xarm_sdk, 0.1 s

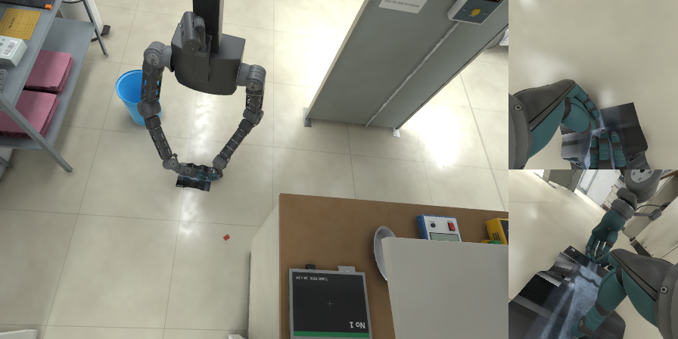R 343 -6 20, -1 19 -98, -4 98 19, 96, tips 19 -21 118, 23 121 117, 4 125 121, -14 123 115. L 335 99 21, 26 -64 -72, 28 -66 69, 3, tips 15 -38 124, 21 -56 125, 4 -56 126, -13 -56 122. Base. Camera 1106 244 1910, -43 6 -90, -16 98 15
right.set_servo_cartesian([343.2, -6.2, 20.1, 169.2, -0.1, -177.5])
right.set_gripper_position(850)
right.move_thumb(18.5, -21.4, 117.7)
right.move_index(22.6, 120.6, 117.2)
right.move_middle(4.1, 124.9, 121.3)
right.move_ring(-13.9, 122.7, 115.4)
left.set_servo_cartesian([334.8, 99.4, 21.5, 136.2, 0.5, 22.7])
left.set_gripper_position(27)
left.move_thumb(14.8, -37.7, 123.9)
left.move_index(21.2, -55.8, 125.3)
left.move_middle(3.6, -55.8, 125.8)
left.move_ring(-12.7, -56.0, 121.7)
base.move(0.0, 0.0, 0.0)

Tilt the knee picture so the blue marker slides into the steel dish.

right.set_servo_cartesian([341.8, -7.6, 19.1, 169.2, -0.1, -177.5])
right.move_thumb(18.0, -20.7, 118.0)
right.move_index(22.5, 121.7, 116.8)
right.move_middle(4.1, 125.1, 121.2)
right.move_ring(-13.8, 122.7, 115.5)
left.set_servo_cartesian([333.5, 96.5, 20.2, 135.9, 0.7, 22.7])
left.set_gripper_position(38)
left.move_thumb(14.8, -38.0, 124.8)
left.move_index(21.5, -55.8, 125.5)
left.move_middle(3.6, -58.8, 125.8)
left.move_ring(-12.7, -55.9, 121.7)
base.move(0.1, 0.0, 0.0)
